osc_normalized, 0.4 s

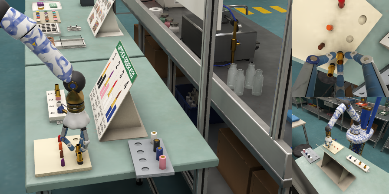R 508 -104 48, -1 1 -100, 100 1 -1, 27, tips 0 -21 147, 19 11 147, -18 10 146. Base. Camera 418 -1474 883, 22 88 -43, 97 -24 0

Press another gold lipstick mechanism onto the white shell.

[0.002, 0.002, -0.007, 0.000, 0.000, 0.000, 0.72, 0.000, 0.041, 0.000, -0.036, -0.017, 0.000, 0.028, -0.015, 0.000, 0.000, 0.000, 0.000]
